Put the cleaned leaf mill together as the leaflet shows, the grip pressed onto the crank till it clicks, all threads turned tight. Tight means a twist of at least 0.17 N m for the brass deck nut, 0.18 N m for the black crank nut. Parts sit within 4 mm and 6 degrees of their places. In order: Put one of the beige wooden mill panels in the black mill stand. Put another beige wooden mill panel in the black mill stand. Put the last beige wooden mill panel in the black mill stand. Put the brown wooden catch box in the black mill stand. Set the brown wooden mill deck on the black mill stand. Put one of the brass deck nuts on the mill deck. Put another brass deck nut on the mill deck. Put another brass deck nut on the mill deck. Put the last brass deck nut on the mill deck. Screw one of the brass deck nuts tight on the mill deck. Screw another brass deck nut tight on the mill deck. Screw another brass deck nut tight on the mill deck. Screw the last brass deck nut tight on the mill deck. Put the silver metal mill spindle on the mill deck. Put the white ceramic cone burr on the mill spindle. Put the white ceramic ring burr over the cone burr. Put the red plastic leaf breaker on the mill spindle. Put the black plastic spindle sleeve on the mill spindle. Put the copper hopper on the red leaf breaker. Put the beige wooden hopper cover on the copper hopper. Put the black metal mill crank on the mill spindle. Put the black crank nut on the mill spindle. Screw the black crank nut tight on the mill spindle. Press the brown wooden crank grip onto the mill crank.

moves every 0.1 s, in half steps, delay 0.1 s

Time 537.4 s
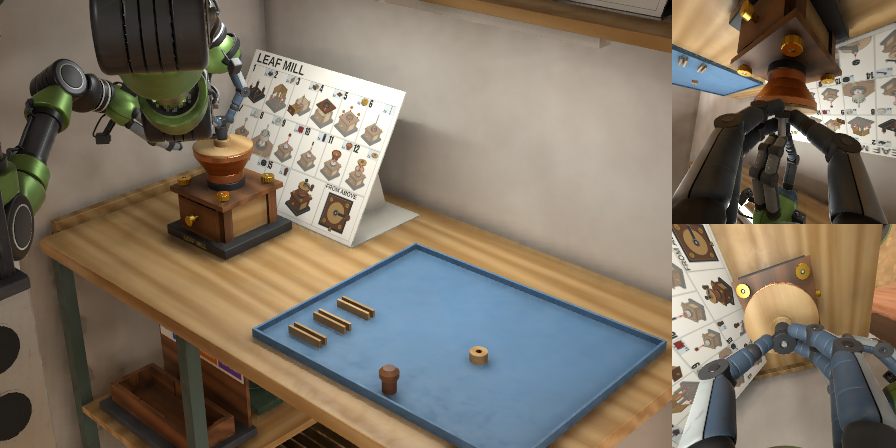C526 R443663698497600498415496448016t500482644i512512645m488517647e439622606 L422672697582557502498500600004t500513645i512492647m488491645e368666596

R502496496500604498500t500524488
R502496496500580498500i500483492
hold
R502496496500522498500
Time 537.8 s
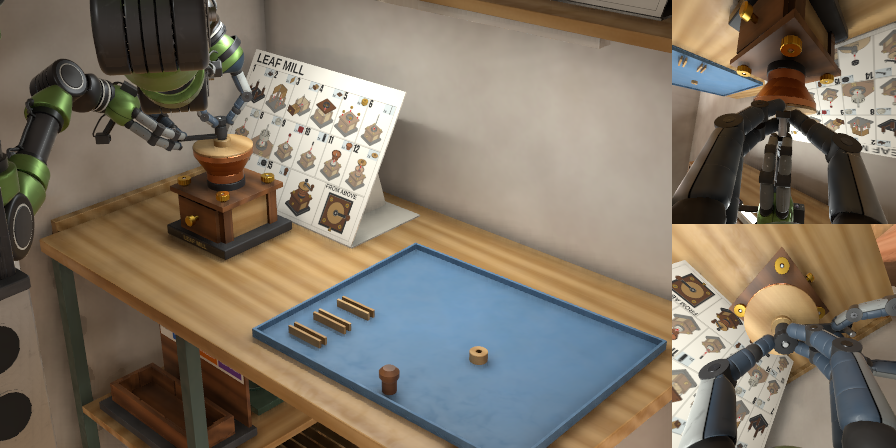C526 R443663698496600499400496493015t500482644i512512645m488517647e437613611 L422672697582557502498500600004t500513645i512493647m488491645e368666597

hold
hold
hold
R502496498t500518492i500487494m500479491
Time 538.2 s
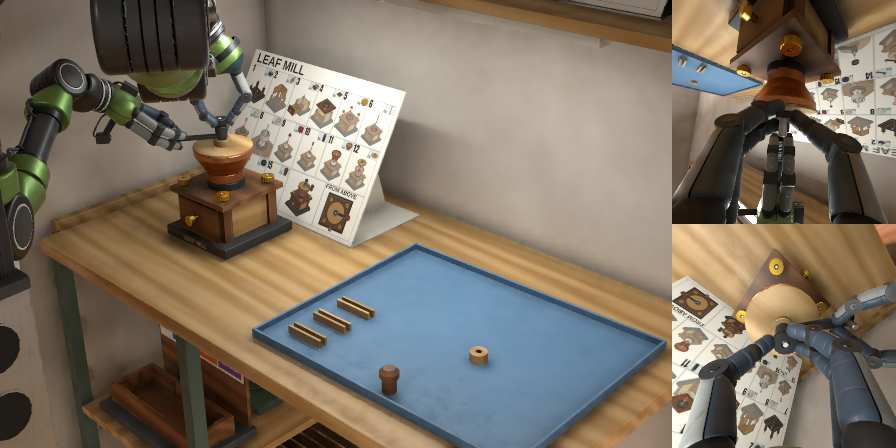C526 R443663698497600499400497498015t500482644i512512645m488517647e437612612 L423672697582557502498500600004t500513645i512493647m488491645e368666597

R504496498502500500500t500506498i500496499m500492498
R504496498502496500500t500499500i500501500m500501500
R504496498502490500500t500498500i500502500m500502500
R502498498500464500500t500497500i500503500m500502499
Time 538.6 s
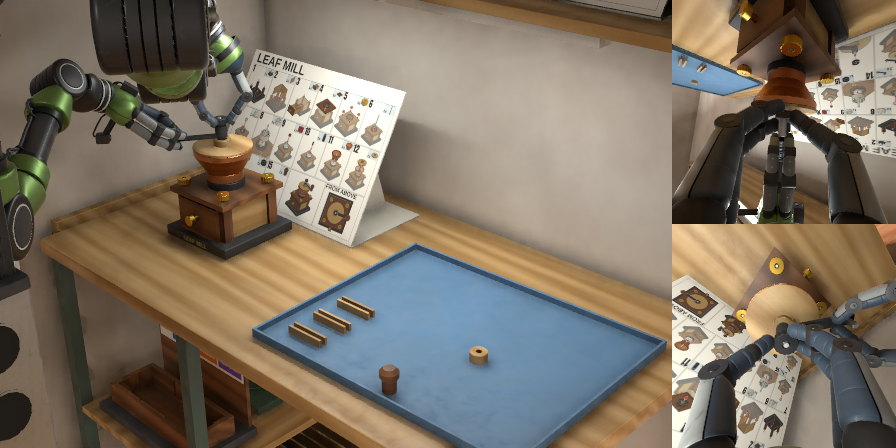C526 R443663698497600500400497496019t500481644i512513645m488521648e437613611 L423671697582557502498500600004t500513645i512493647m488491645e368666596

R502498498500436500500t500496500i500504500m500502499
R500498498500410500500t500495501i500510500m500505499
R500498498500400500500t500501502i500503501m500499499
R502498498500422500500t500509502i500502501m500499500
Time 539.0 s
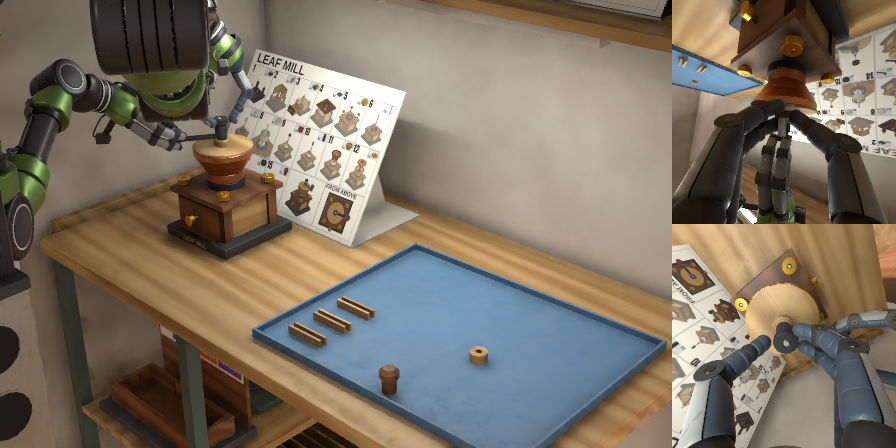C526 R443662698496600498409496458029t500476645i512521646m488524647e438621607 L422672697582557502498500600004t500513645i512493647m488491645e368666596

R502498498502452498500t500510501i500502501m500499500
Rt500505498i500494499m500493499
R498500496502494500500t500512493i500486496m500485496
Rt500521488i500479492m500479492
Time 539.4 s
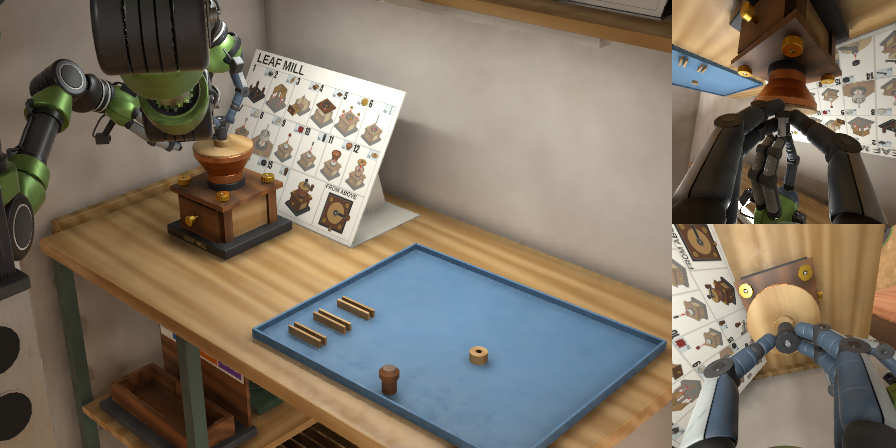C526 R443662698498600498420497440019t500483645i512516646m488520646e439625605 L422672697582557502498500600004t500513645i512492647m488491645e368666596

R500498496500508500500t500517492i500488496m500485495 Lt500493497i500505497
R500498496500536500500t500518492i500491497m500483494
R500498496500568500500t500520491i500490497m500480493
R500498496500594500500t500521490i500489496m500479492
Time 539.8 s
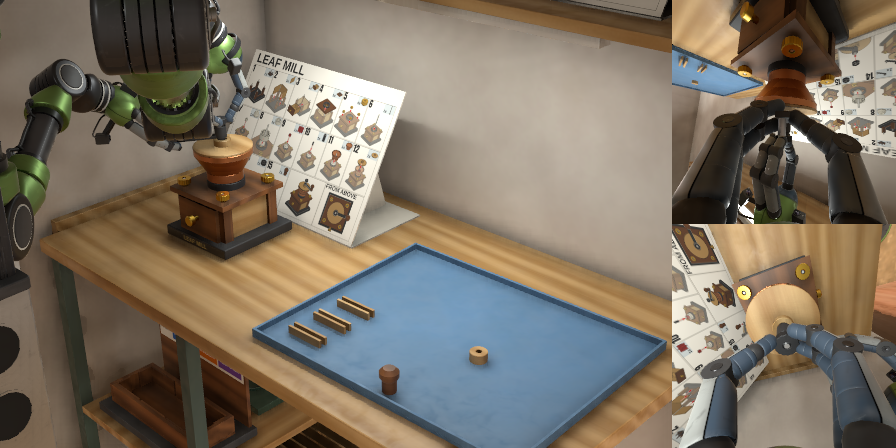C526 R443663698497600498412496453014t500484644i512511644m488520646e439622606 L422672697582557502498500600004t500513645i512492646m488491645e368666596

R500498496500604500500t500517492i500492497m500483494
R500496496502580498500t500505498i500499499m500493498
Rt500498500i500505501m500499499
R502498498500518498500t500496501i500508502m500500499
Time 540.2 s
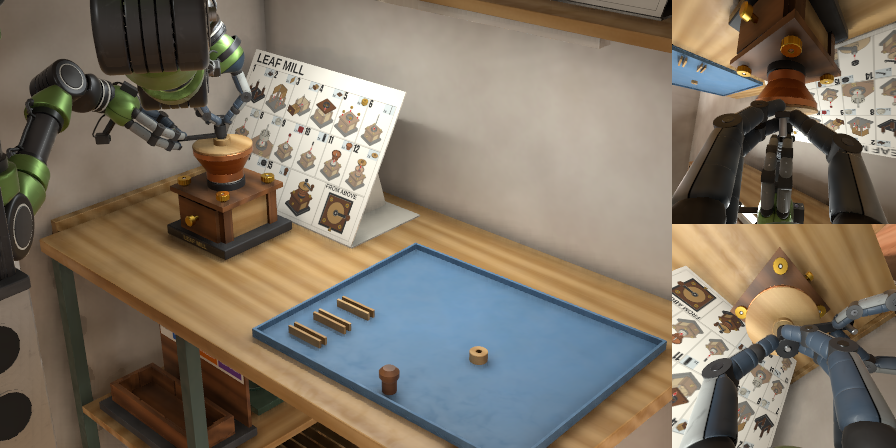C526 R443663698496600500400496495013t500485643i512507643m488522647e437613611 L422672697582557502498500600004t500513645i512493646m488492645e368666596

R504498498500498500500t500495501i500508502m500501500
R504498500500468500500t500495501i500507501m500502500
R502498498500436500500t500493501i500510501m500503500
R500498498500410500500i500511502
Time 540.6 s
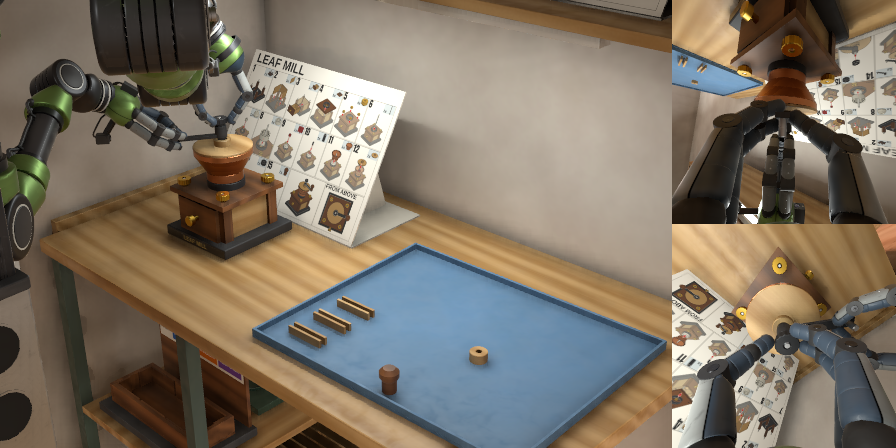C526 R443663698496600499401496484025t500479644i512517645m488525647e438615610 L422672697582557502498500600004t500513645i512493646m488491645e368666596

R500498496500400500500t500502501i500499502m500495500
R502498498502422500500t500510501i500491501m500488500
R502498498502452500500m500488500
Rt500502500i500494500m500494500
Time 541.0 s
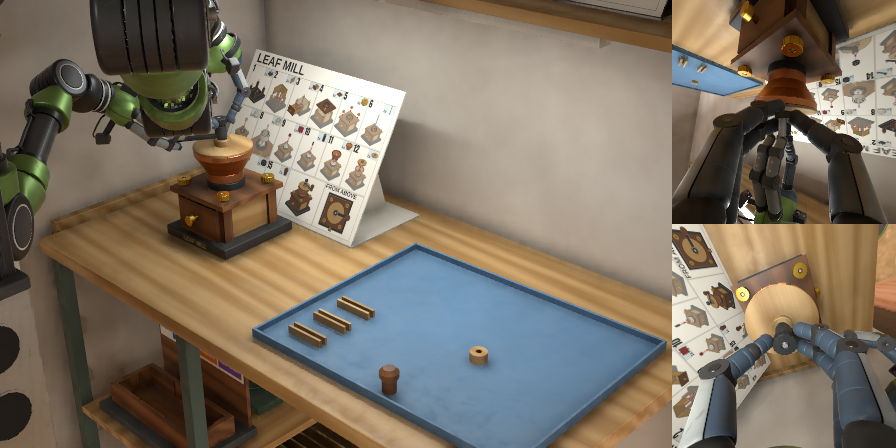C526 R443662698497600498418496443019t500482646i512515647m488519648e439624605 L423672697582557502498500600004t500513644i512493646m488491645e368666596

Rt500506497i500497498m500495497
R500500496500500500500t500517492i500490495m500486494
R500500496500508500500t500527486i500484492m500479490
R500498496500538500500t500528485i500484492m500476489
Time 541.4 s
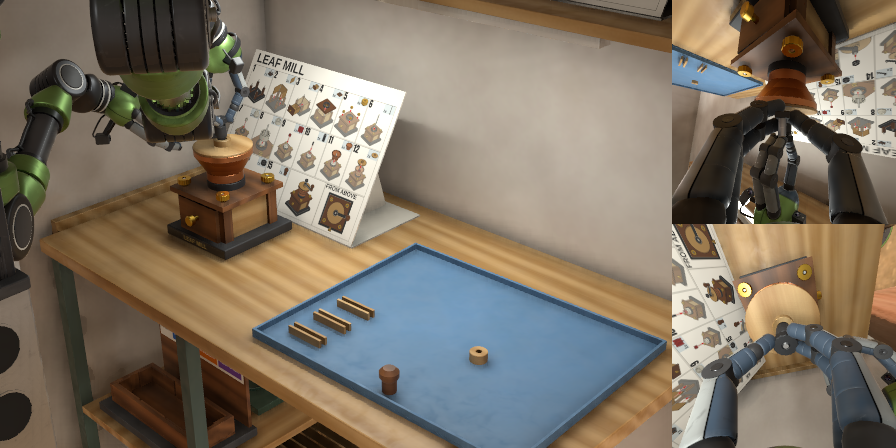C526 R443663698497600498419496441014t500484645i512510644m488519647e439624605 L422672697582557502498500600004t500513644i512493646m488491645e368666596

R500498496500568500500i500486494m500474489
R500496496500594500500i500488495m500473488
R500496496502602498500i500491497
R500496496502580498500t500524488i500496499m500470487
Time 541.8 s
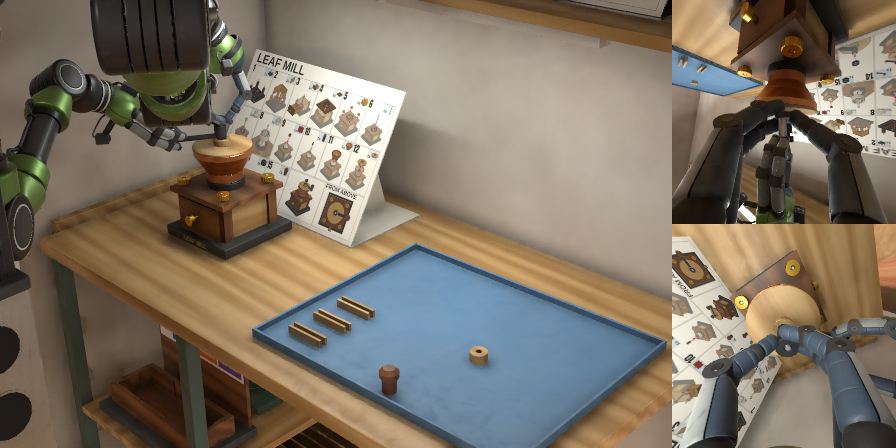C526 R443663698496600499403496478009t500486643i512502642m488522647e438617609 L422672697582557502498500600004t500513645i512493646m488492645e368666596

R500496496502550498500i500499500m500468486 Li500504499
Rt500520490i500493496m500469486
hold
Rt500518491i500493496m500467485
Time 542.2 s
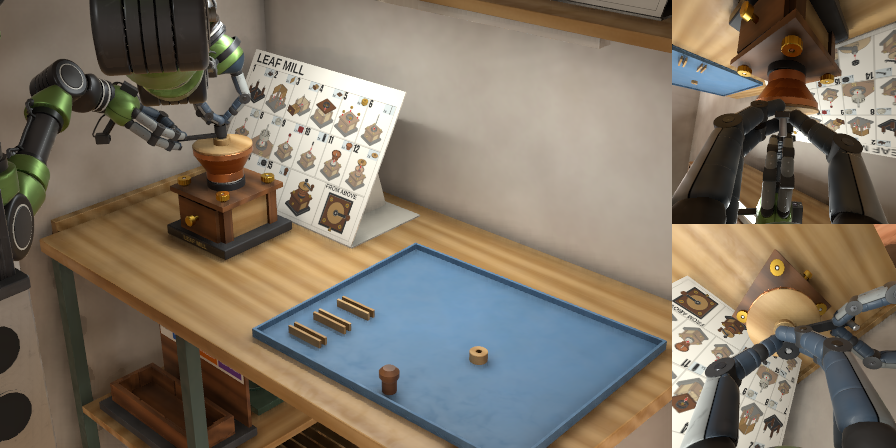C526 R443663697496600500400496498003t500490642i512498640m488522647e438612611 L422672697582557502498500600004t500513645i512493647m488492645e368666596

hold
Rt500514494i500497498m500475490
Rt500505498i500499499m500491497
Rt500499500i500501500m500501500
Rt500498500i500503500m500502500
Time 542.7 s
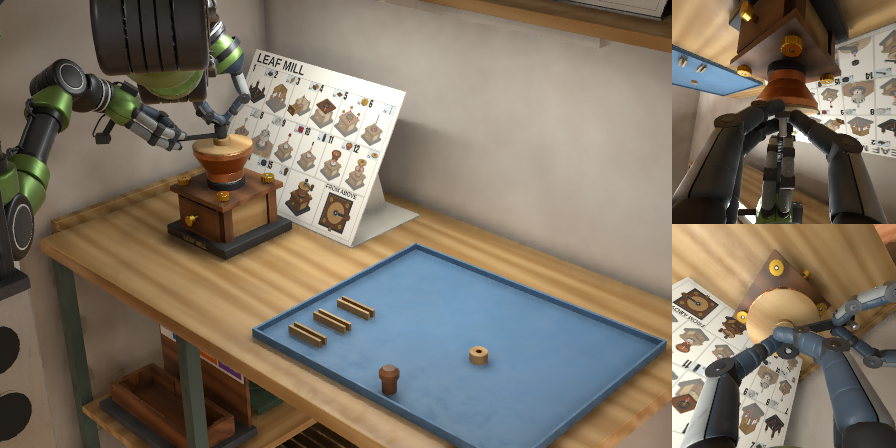C526 R443663698496600500400496499006t500488643i512498640m488523648e437612612 L422672697582557502498500600004t500513645i512493647m488492645e368666596

Rt500497500i500504501m500503500
Rt500497500i500505501m500503500
Rt500490501i500517504m500505499
Rt500488502i500520505m500502499
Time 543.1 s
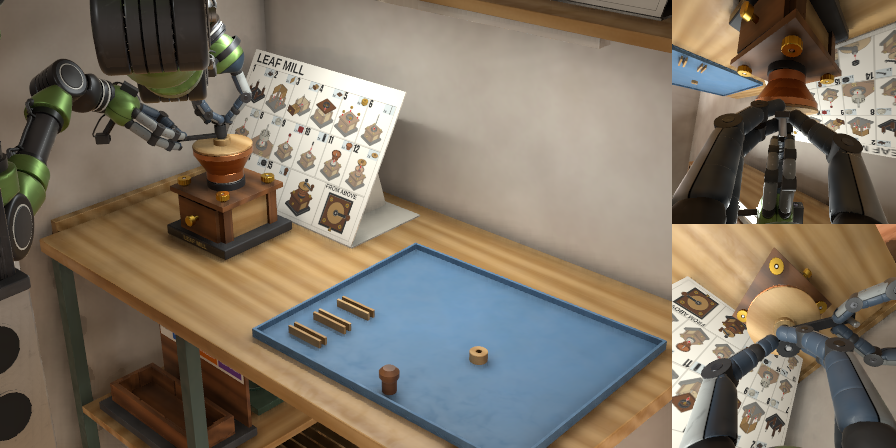C526 R443662698497600500400497499013t500484643i512502641m488527648e437612612 L422672697582557502498500600004t500513645i512493647m488492645e368666596

Rt500490502i500524506m500499499
Rt500496501i500521504m500496499
Rt500500501i500510502m500497500
R500500496500502500500i500501500m500498500
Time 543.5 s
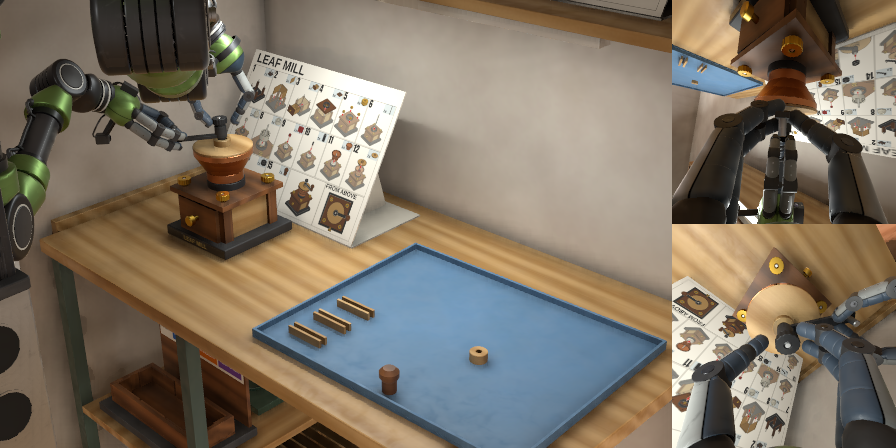C526 R443662698497600500400497499036t500474645i512527647m488526646e437612612 L422672697582557502498500600004t500513644i512493647m488491645e368666596

R500500496500496500500i500496500
R500498498500454500500
R500496498500404500500
R500496498500364500500
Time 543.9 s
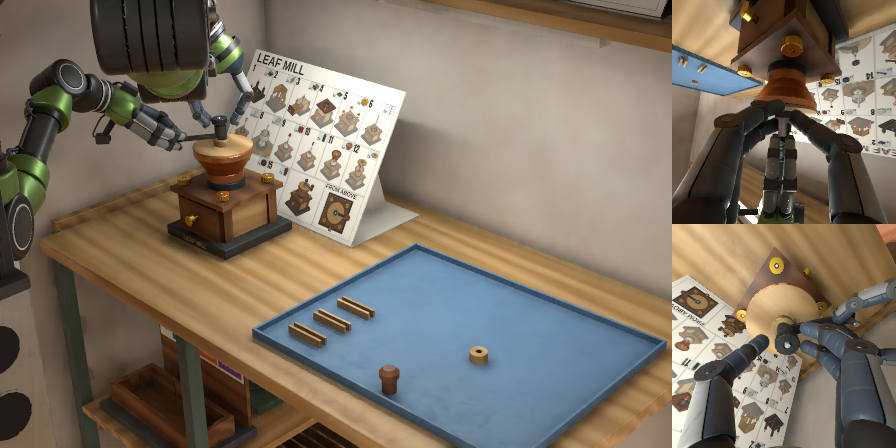C526 R443663698496600499401496489033t500475646i512525647m488525647e438616610 L422672697582557502498500600004t500513644i512493647m488491645e368666596

R502494498500346500500t500504500i500496500m500496500
R502496498502342498500t500505500i500495500m500495500
R502496500504350498500t500505500i500495500m500495500
R500498500504386500500t500500499i500495500m500495500
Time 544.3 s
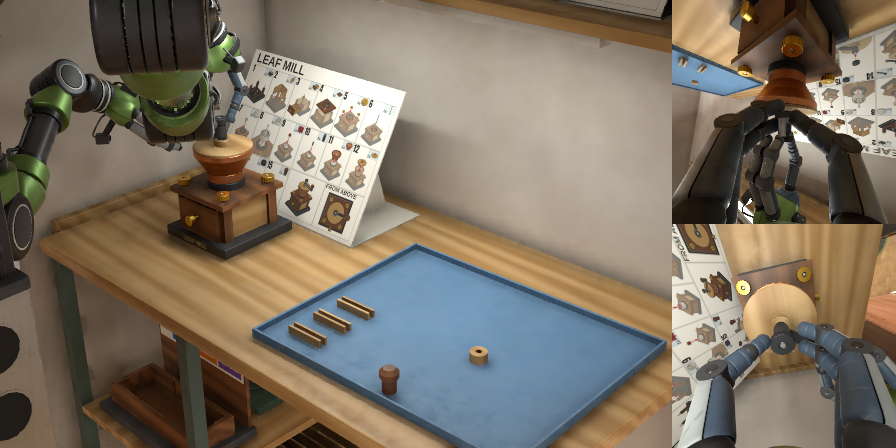C526 R443662698498600495447495415026t500478646i512520647m488521647e441628602 L422672697582557502498500600004t500513644i512493647m488491645e368666596

R502500500504438500500t500499500i500495500m500495500
R502504498502516500500t500503499i500499499m500499499
R502508496500584500500t500509498i500497499m500497499
R502506496500632500500t500514495i500494497m500493497
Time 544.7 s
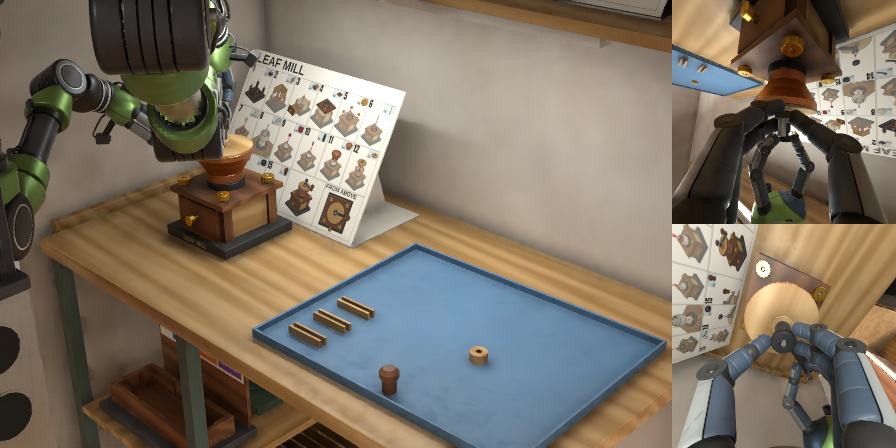C526 R443663698499600496463496407022t500479645i512517646m488518646e442630601 L423672697582557502498500600004t500513644i512493647m488491645e368666596

R502504496502654500500t500514495i500491497m500489496
R502500496502660498500t500513495i500490496m500487495
R502498496502654496500t500509497i500493498m500491497
R502494496500616496500t500503499i500501500m500496499
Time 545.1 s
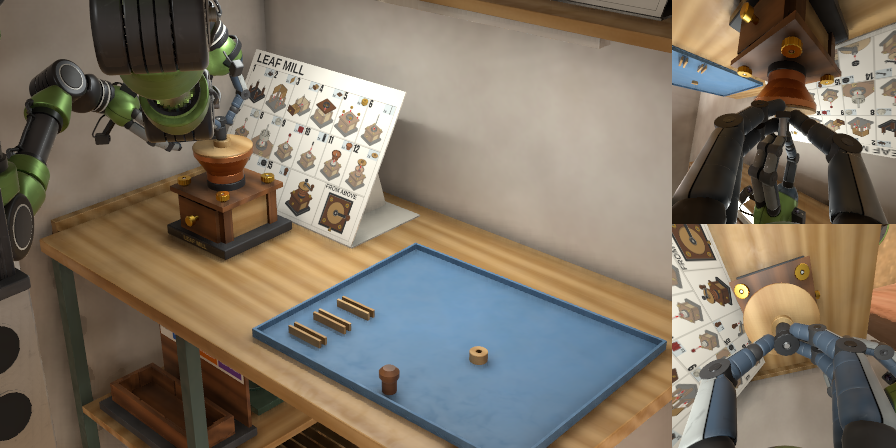C526 R443664698495600498408495460015t500483644i512511644m488519646e438619608 L422672697582557502498500600004t500513644i512493647m488491645e368666596

R504492496500564496500t500499500i500507502m500499500
R502490498500486498500t500497500i500509502m500500499
R502488498500418498500t500496500i500508501m500501499
R502490498500370500500t500497500i500506501m500501499
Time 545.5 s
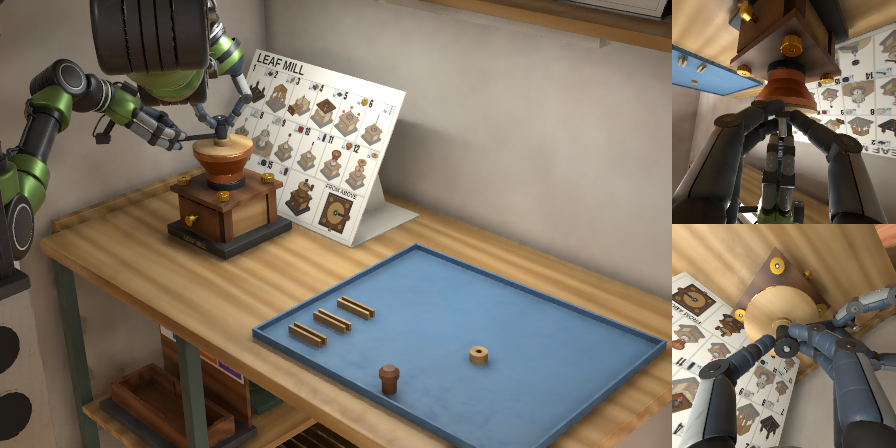C526 R443663698496600499401496488022t500480644i512516645m488521646e438616610 L422672697582557502498500600004t500513644i512493647m488491645e368666596

R502494496500348498500t500501501i500499501m500496500
R502496498502342498500i500498501m500497500
R502498500504348498500t500497501m500496501
R500500500504386500500i500498500m500496500
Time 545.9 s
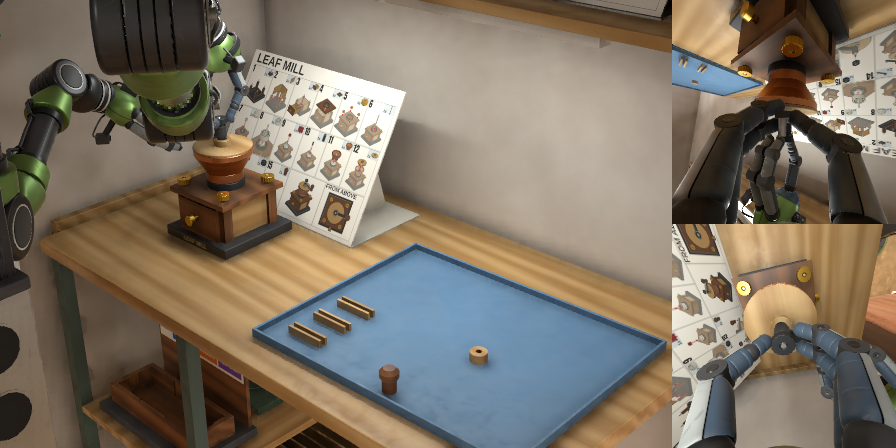C526 R443662698498600495447495415023t500478645i512517646m488519646e441628602 L422672697582557502498500600004t500513644i512493647m488491645e368666596

R502500500504438500500t500503499i500499500m500499500
R502504498502516500500t500511497i500495498m500496498
R502506496502584500500t500516495i500491497m500492497
R502506496500632500500t500515495i500490497m500489496
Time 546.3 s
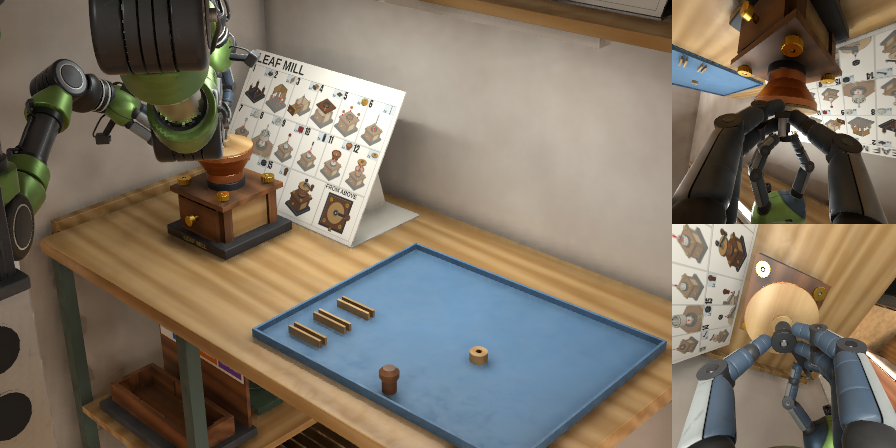C526 R443663698499600496463496407019t500481645i512515645m488518646e442630601 L423672697582557502498500600004t500513644i512493647m488491645e368666596

R500504496502654500500i500491497m500487495
R502502496502660498500t500513495m500486495
R502500496502654496500i500495498
R502498496502614496500t500513495i500499500m500484494
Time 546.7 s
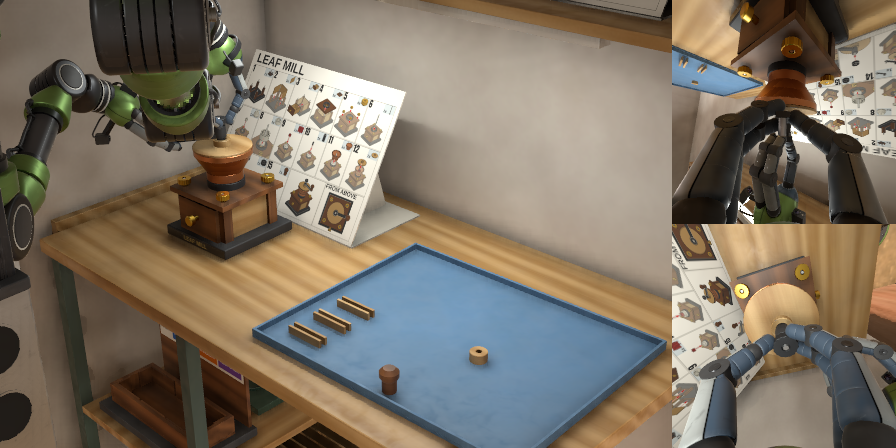C526 R443664698495600498409495460013t500483644i512508643m488519646e438619608 L422672697582557502498500600004t500513644i512493647m488491645e368666596

Ri500503502m500483494
hold
R504498498500512498500t500509497i500498499
hold
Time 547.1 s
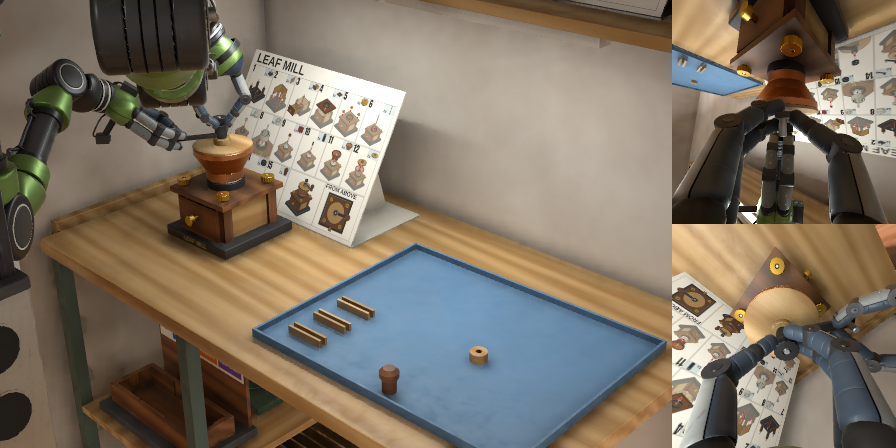C526 R443664698496600500400496496013t500485643i512509644m488520646e437613611 L423671697582557502498500600004t500513645i512493647m488492645e368666596

hold
hold
Rt500507498m500486496
Rt500502499m500495499
Rt500499500i500501500m500501500
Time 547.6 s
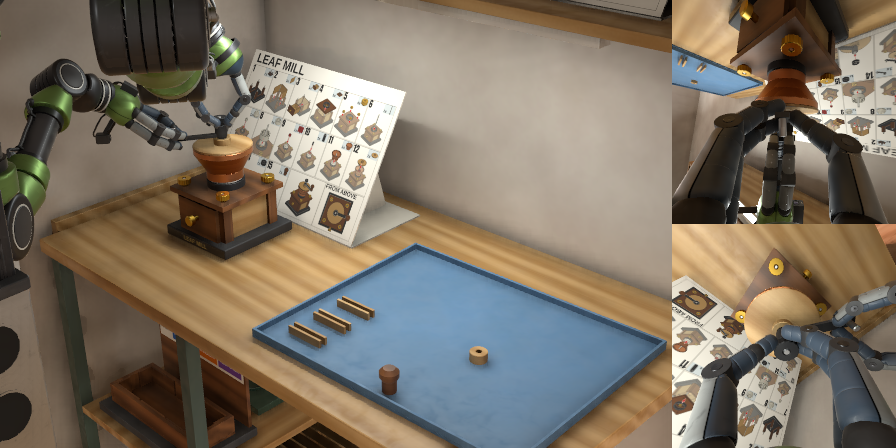C526 R443663698497600500400497498013t500484644i512506642m488522647e437612612 L423671697582557502498500600004t500513645i512493647m488492645e368666597

Rt500498500i500503501m500502500
Rt500497500i500505501m500503500 Li500505498m500504499
Rt500496500i500506501m500503500
Rt500493501i500515503m500503500
Ri500518503m500502499
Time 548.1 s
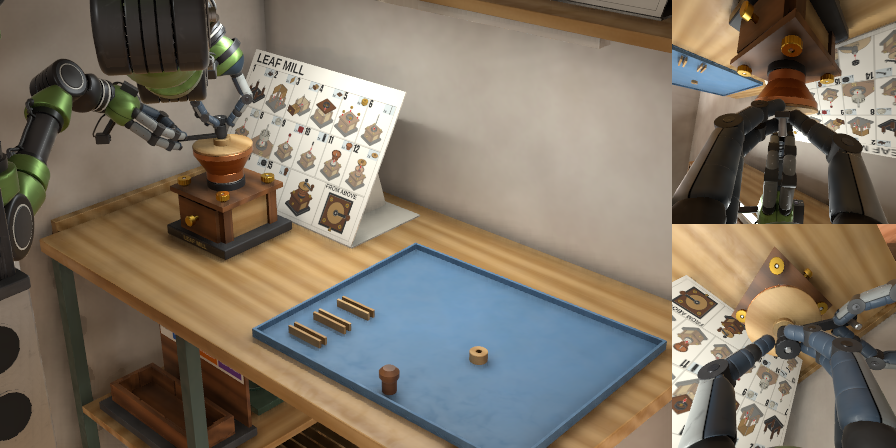C526 R443664698497600500400497498023t500479644i512513644m488525647e437612612 L422672697582557502498500600004t500513644i512493647m488491645e368666596

Rt500496501i500518503m500499499
Rt500498501i500508502
Ri500501501
R500494496i500497500
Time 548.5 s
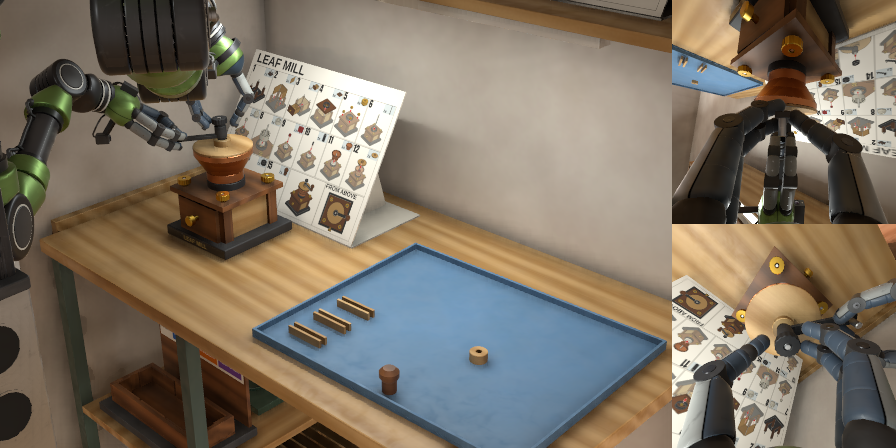C526 R443664698497600500400497498034t500475645i512527647m488525646e437612612 L422672697582557502498500600004t500513644i512493647m488491645e368666596

R500490496t500499500
R500490496500498500500
R500494496500490500500
R500498496500464500500
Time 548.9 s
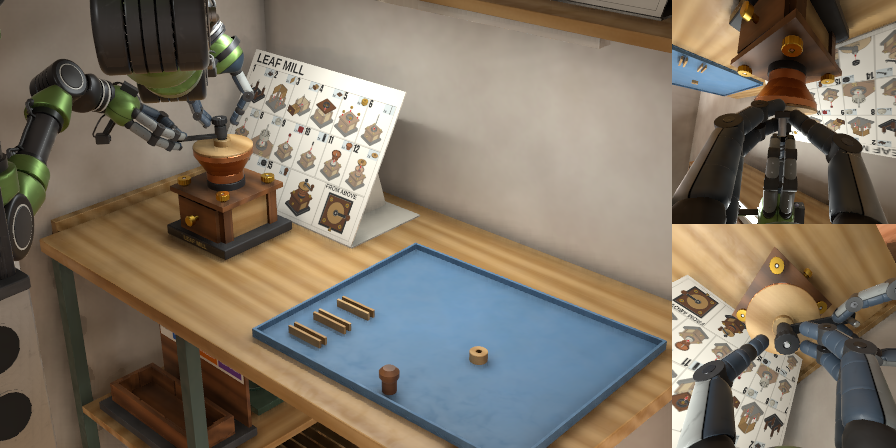C526 R443662698497600500400497497034t500474645i512525646m488525646e437612612 L422672697582557502498500600004t500513644i512493647m488491645e368666596

R500498498500434500500
R500498498500410500500
R502498498500400500500t500503500i500496500m500497500
R502498498502422500500t500511500i500488500m500489500
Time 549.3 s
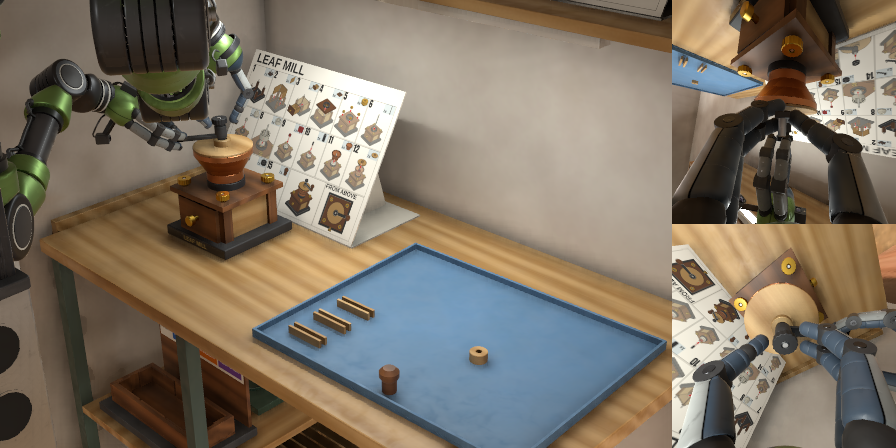C526 R443663698497600498409496458033t500475645i512524646m488524646e438621607 L422672697582557502498500600004t500513644i512493647m488491645e368666596

R502498498502452500500t500511500
Rt500502500i500499500m500499500
R500498498500494500500t500506497i500497498m500496498
R500500496500500500500t500517491i500490494m500487494
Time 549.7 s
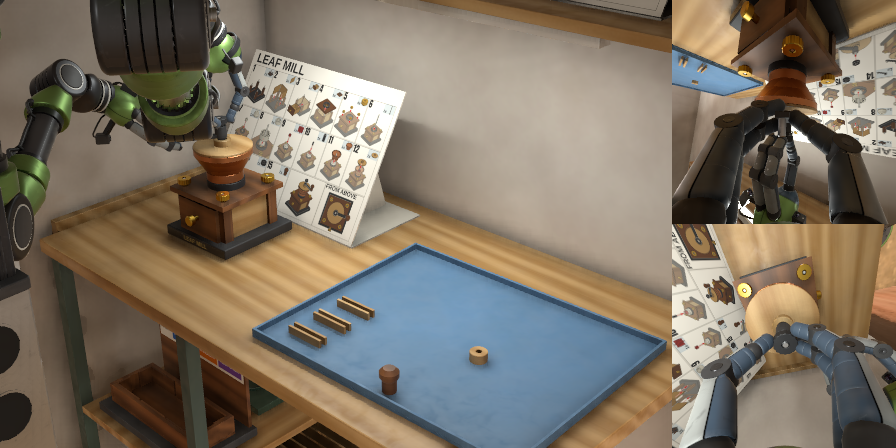C526 R443662698497600498420497440021t500480645i512517646m488520647e439625605 L422672697582557502498500600004t500513644i512493647m488491645e368666596

R500498496500508500500t500527486i500481491m500479491
R500498496500536500500t500525487i500485493m500478491
R498496496500568500500t500524488i500488496m500476490
R498496496502594500500i500490497m500475490
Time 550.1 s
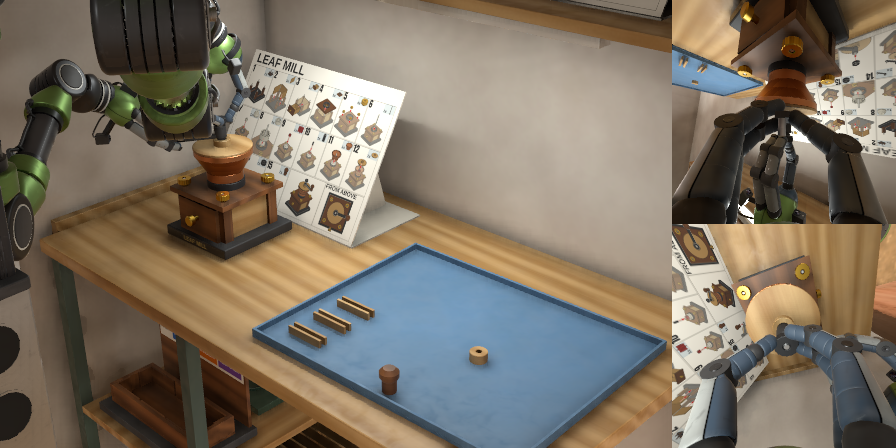C526 R443663698497600498412496453012t500485643i512508642m488519646e439622606 L422672697582557502498500600004t500513644i512492647m488491645e368666596

R498496496502602500500t500517492i500494498m500481493
R500496496502580498500t500506498i500501500m500493498
Rt500499500i500505501m500499499
R502496498500518498500t500496500i500507501m500500499
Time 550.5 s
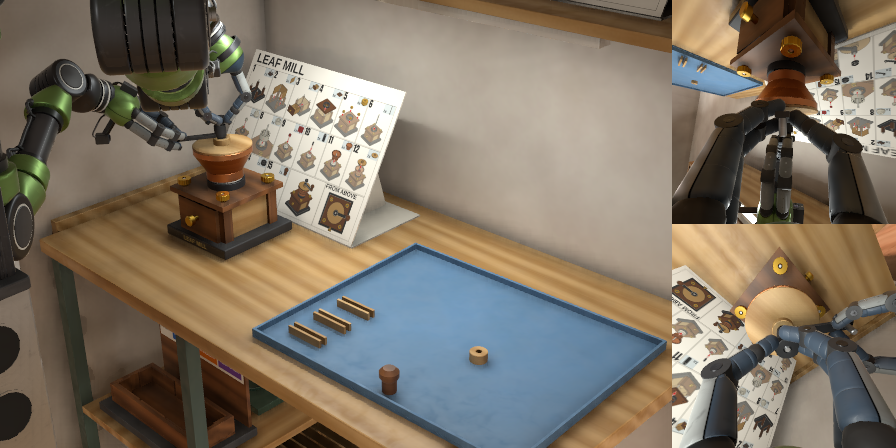C526 R443663698496600500400496495012t500485643i512506642m488522647e437613611 L422672697582557502498500600004t500513645i512493647m488492645e368666596

R502498498500498500500t500495500i500507501m500501499
R502498500500468500500t500496501i500506501m500502500
R502498500500436500500m500502500
R500498498500410500500t500498500i500503500m500501499
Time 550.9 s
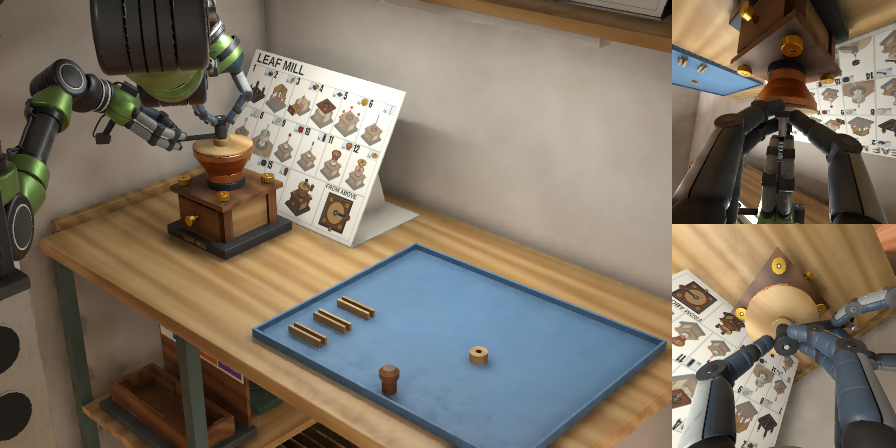C526 R443662698496600499401496483022t500480643i512513643m488524647e438615610 L422672697582557502498500600004t500513645i512493647m488491645e368666596

R500498498500400500500t500499502i500508504m500496500
R502498496502422500500t500507502m500489500
R502498498502452500500
Rt500502499i500498499m500499499
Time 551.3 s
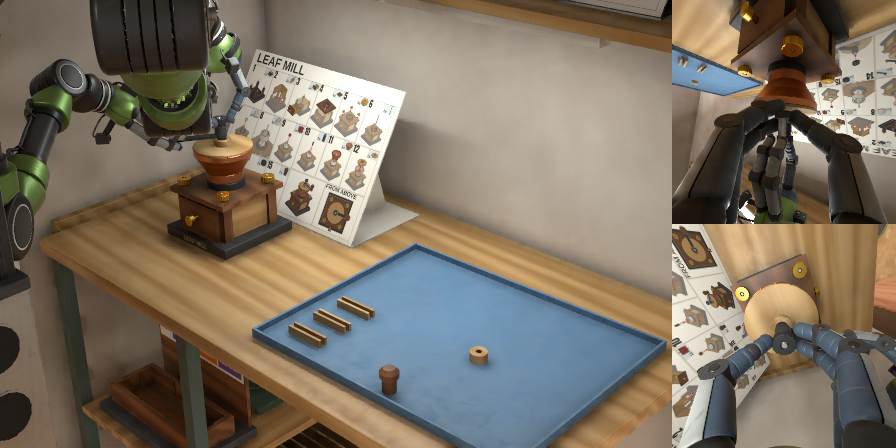C526 R443662698497600498418496443022t500481646i512520647m488519647e439624605 L422672697582557502498500600004t500513644i512493647m488491645e368666596

R500500498500494500500t500512494i500488496m500492496
Rt500522487i500480492m500483492
R500498496500508500500t500524487i500481492m500480491 Lt500493498i500506497m500505498
R498498496502536500500t500524488i500486495m500476491
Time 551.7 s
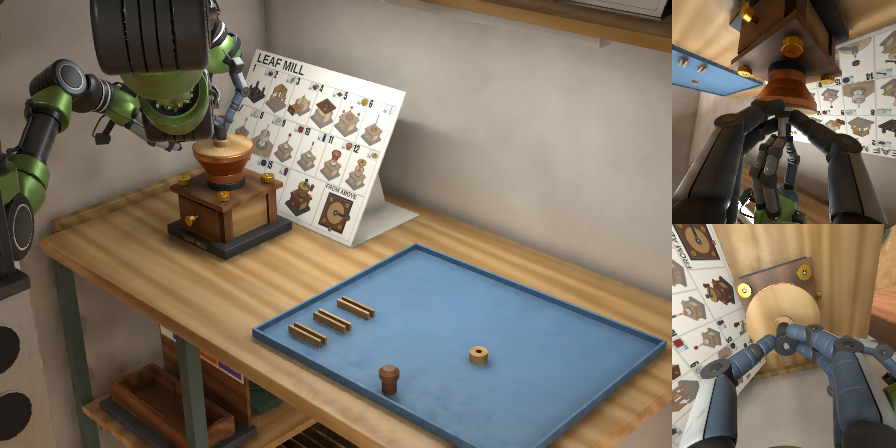C526 R443663698497600497419496441013t500484643i512509643m488520646e439624605 L422672697582557502498500600004t500513644i512492647m488491645e368666596

R497496494502568500500i500489496m500475490
R498496496500594500500
R498496496500604498500i500493497
R500496496500582498500i500496498m500473488
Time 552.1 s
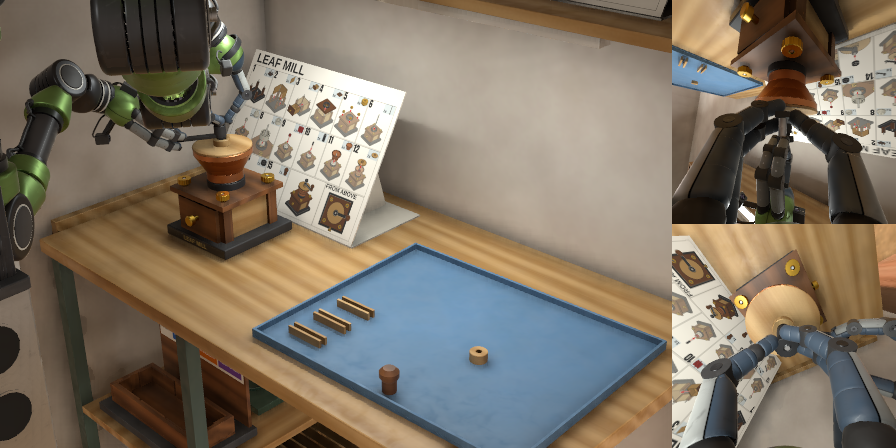C526 R443663698496600499403496477009t500486643i512503641m488521647e438617609 L422672697582557502498500600004t500513645i512493646m488492645e368666596

Ri500498499
Rt500519491i500493497m500471488
hold
Rt500517492m500470487
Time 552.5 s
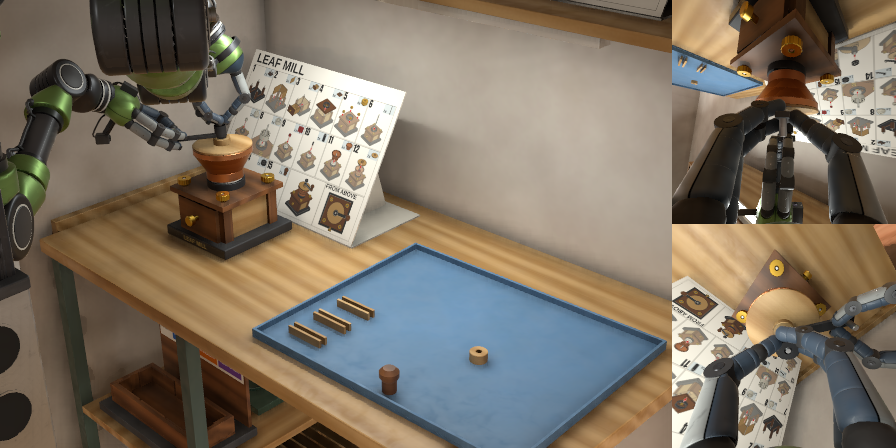C526 R443663697496600499400496498004t500489642i512498639m488521647e437612612 L422672697582557502498500600004t500513645i512493646m488492645e368666596

hold
Rt500513494i500498499m500477491
Rt500505498i500499500m500492498
Rt500499500i500501500m500501500
Rt500498500i500502500m500502500
Rt500497500i500504500m500503500
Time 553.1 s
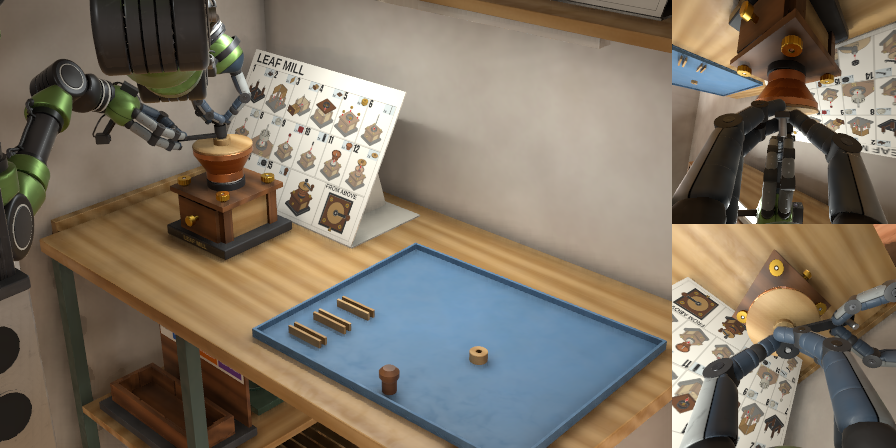C526 R443662698496600499400496499008t500487642i512498639m488524647e437612612 L422672697582557502498500600004t500513645i512493646m488492645e368666596

Rt500497500i500505501m500503500
Rt500491502i500517505m500505500
Rt500488503i500519506m500502500
Ri500523506m500498499
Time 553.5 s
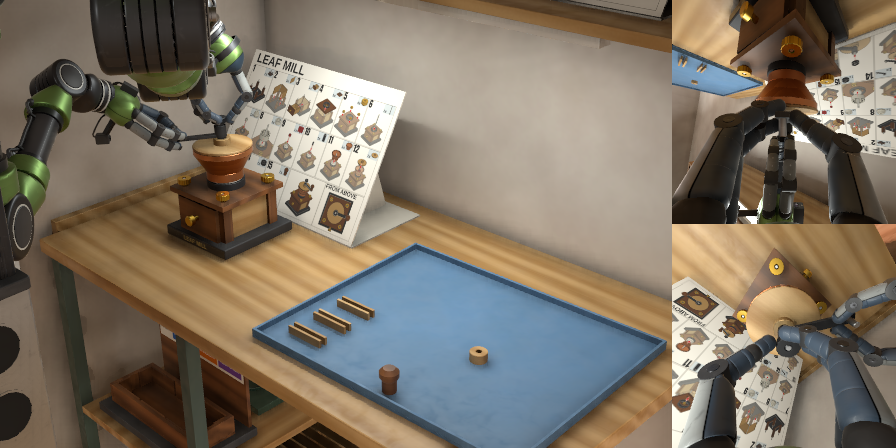C526 R443662698497600500400497499024t500478644i512511643m488528647e437611612 L422672697582557502498500600004t500513645i512493646m488492645e368666596

Rt500496501i500520504
Ri500510502
R500500498500502500500i500502501
R500500498500496500500i500497500
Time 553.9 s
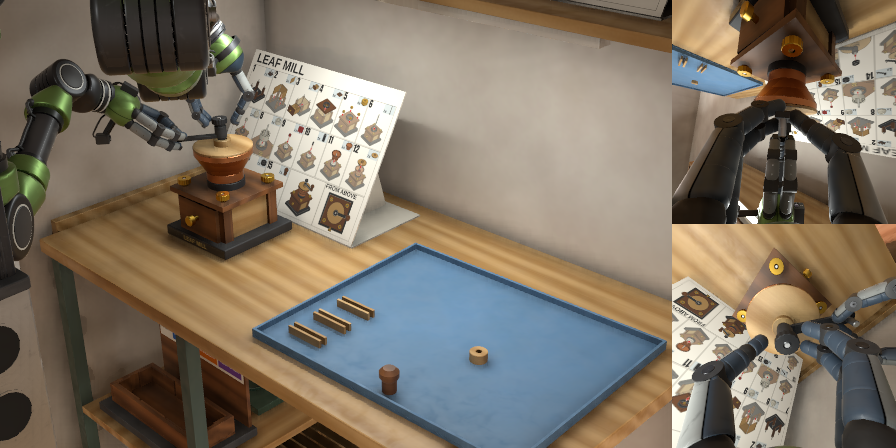C526 R443663698497600500400497499036t500474645i512528647m488525646e437611612 L422672697582557502498500600004t500513645i512493646m488491645e368666596

R498498498500454500500
R498496498500406502500
R498496498500366500500
R502496498502346500500t500503500i500496500m500496500
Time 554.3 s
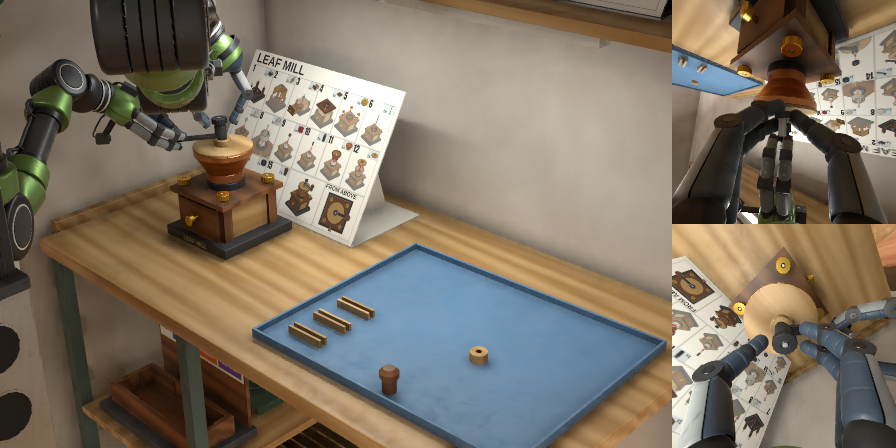C526 R442663698496600497407495463034t500474645i512525647m488525646e438619608 L422672697582557502498500600004t500513645i512493646m488491645e368666596

R502496498502340500500t500509500i500495500m500490500
R504496498504348500500t500504500i500495500m500496500
R502498500504386500500t500501500i500495500m500495500
R502500500504438500500t500498500i500495500m500497500
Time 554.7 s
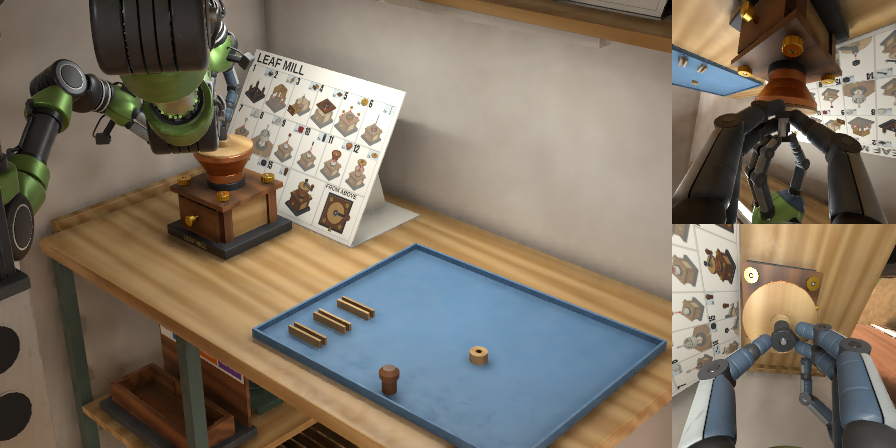C526 R442662698498600495462495408024t500478645i512519647m488519646e442630601 L423672697582557502498500600004t500513645i512493646m488491645e368666596

R500504498502516500500t500505499i500498499m500497499
R502508496502584500500t500511497i500495498m500494498
R502506496500632500500t500515495i500493497m500491497
R502504496502654498500i500492497m500489496
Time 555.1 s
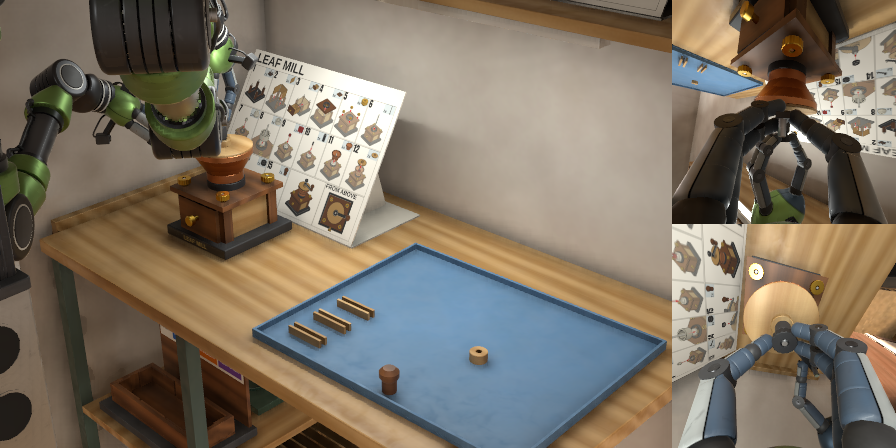C526 R442663698497600496441495419018t500482644i512516646m488517646e441628602 L422672697582557502498500600004t500513645i512493646m488491645e368666596

R502500496502660498500t500512495i500491496m500488495
R502498496502654496500t500509497i500494498m500491497
R502494496502616496500t500503499i500501501m500496499
R502492496500566496500t500499500i500507502m500499500
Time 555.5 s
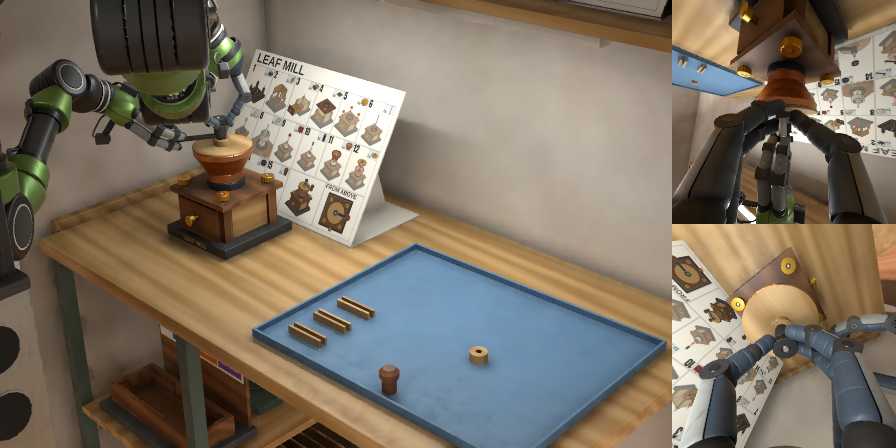C526 R442664698495600500401495485016t500482644i512509643m488520647e438616610 L422672697582557502498500600004t500513645i512493646m488492645e368666596

R502490498500486498500t500498500i500509502m500499499
R502488498500418498500t500497500i500507501m500500499
R502490498500370500500t500497500i500506501m500502500 Lt500492497i500504498m500504499
R502494496500348498500t500498501i500499501m500501500
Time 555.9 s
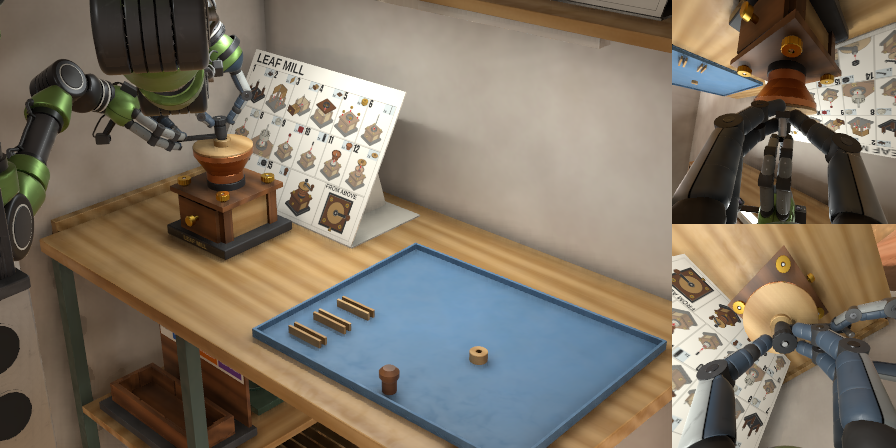C526 R442663698496600498407495462025t500478644i512519645m488520646e438620608 L422672697582557502498500600004t500513645i512493646m488491645e368666596

R502496498502342498500t500498501i500498501
R502498498504348498500t500498501
R502498500504386500500t500502500i500499500m500498500
R502500500504438500500t500509497i500495498m500493498
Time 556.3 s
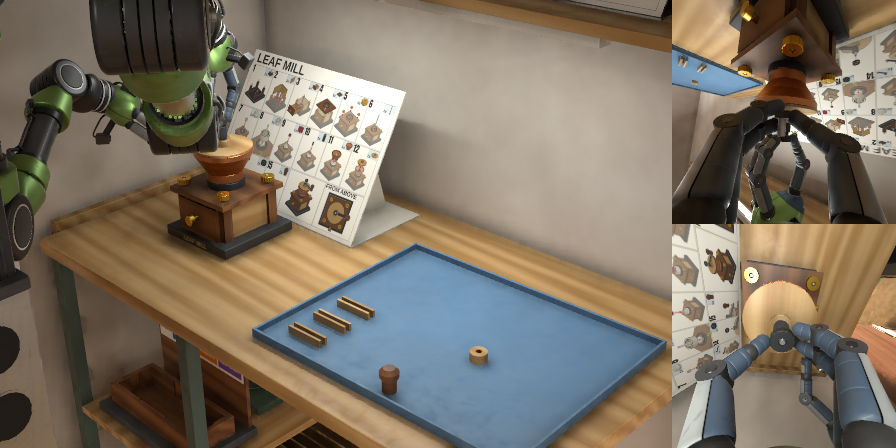C526 R442662698499600496462496408026t500476645i512517646m488521646e442630601 L423672697582557502498500600004t500512645i512492646m488491645e368666596

R502504498502516500500t500505500i500498500m500495500
R502508496500584500500t500501500i500500501m500500501
R502506496500632500500t500505498i500495499m500497499
R502504496500654500500t500512496i500491497m500491497
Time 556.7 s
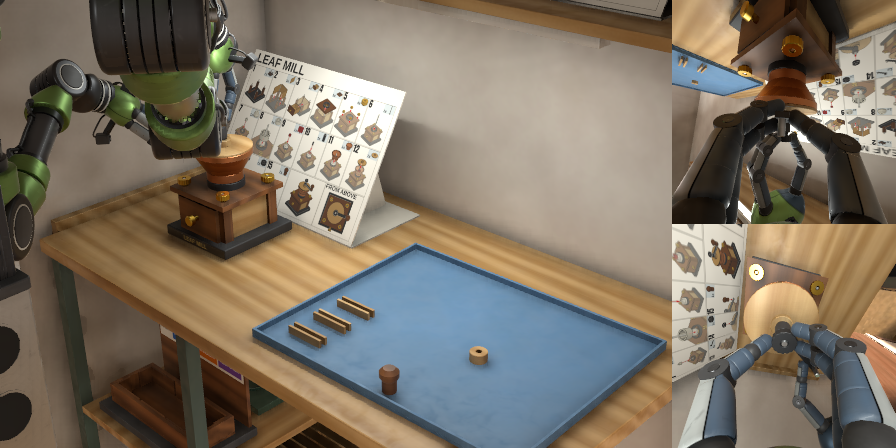C526 R442663698497600496441495419021t500480645i512516646m488518647e441628602 L423672697582557502498500600004t500512645i512492646m488490645e368666596

R502500498502660498500t500514495i500489496m500489496
R502498496502652496500t500514495i500490496m500489496
R502496496501612494500i500493498m500487496
R504496496501566494500t500513495i500497500m500485495
